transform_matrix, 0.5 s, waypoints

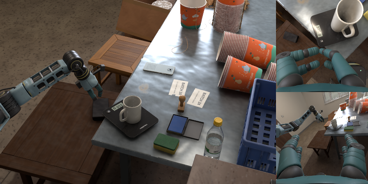R 370 -62 276, 29 94 -19, 88 -34 -32, 112, tips 19 -66 131, 19 66 131, -19 66 131, -19 -66 131. L 565 522 138, 41 -1 -91, -3 -100 -1, 0, tips 1 0 132, 19 -13 106, -19 -13 106, -19 13 106. Camera 210 -642 1163, 32 69 -64, 90 -43 -1
right matrix: 0.369 0.884 0.287 0.370 0.076 -0.336 0.939 -0.062 0.927 -0.324 -0.191 0.276; gripper: 0.112; thumb: 0.019 -0.066 0.131; index: 0.019 0.066 0.131; middle: -0.019 0.066 0.131; ring: -0.019 -0.066 0.131
left matrix: 0.912 -0.026 0.409 0.565 -0.026 -1.000 -0.006 0.522 0.409 -0.005 -0.912 0.138; gripper: 0.000; thumb: 0.001 0.000 0.132; index: 0.019 -0.013 0.106; middle: -0.019 -0.013 0.106; ring: -0.019 0.013 0.106

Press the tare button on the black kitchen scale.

right matrix: 0.369 0.884 0.287 0.371 0.076 -0.336 0.939 -0.061 0.926 -0.324 -0.191 0.276
left matrix: 0.910 -0.030 0.414 0.547 -0.027 -1.000 -0.013 0.521 0.415 0.001 -0.910 0.167; index: 0.019 -0.014 0.106; middle: -0.019 -0.013 0.105; ring: -0.019 0.013 0.105
